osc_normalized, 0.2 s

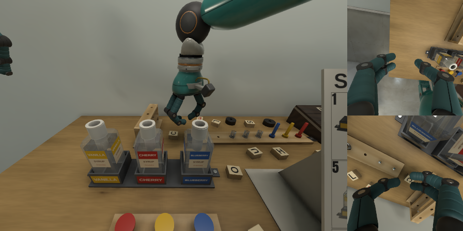R 500 -37 96, 0 1 -100, -52 85 1, 18, tips 0 -18 129, 12 17 131, -12 17 131. L 440 366 258, 0 0 -100, 8 -100 0, 40, tips 0 29 145, 12 -28 147, -12 -28 146. Base. Head 0 30. Camera 198 0 287, 87 0 -50, 0 -100 0

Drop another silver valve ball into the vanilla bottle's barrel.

[0.118, -0.102, -0.192, -0.001, -0.002, 0.354, 0.73, 0.000, 0.000, 0.000, 0.000, 0.000, 0.000, 0.000, 0.000, 0.000, 0.000, 0.000, 0.000, 0.000, 0.000, 0.000, 0.36, 0.000, 0.000, 0.000, 0.000, 0.000, 0.000, 0.000, 0.000, 0.000, 0.000, 0.000, 0.000, 0.000, 0.000]
